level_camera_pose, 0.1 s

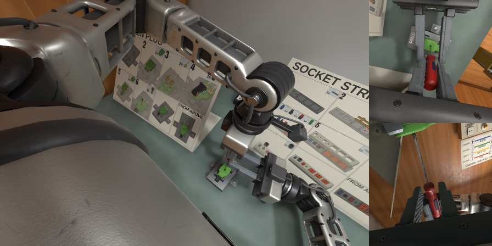R 130 418 199, -88 -16 44, -45 0 -89, 26. L 122 386 205, -2 100 0, -59 -1 -81, 17. Base. Head 46 53. Camera 1331, 0 80 61, 100 0 0
R533605300412484544455500411026 L530597301498600500441499419017 B500500500 E500500

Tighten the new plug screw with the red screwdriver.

L531597301499600501410500456000
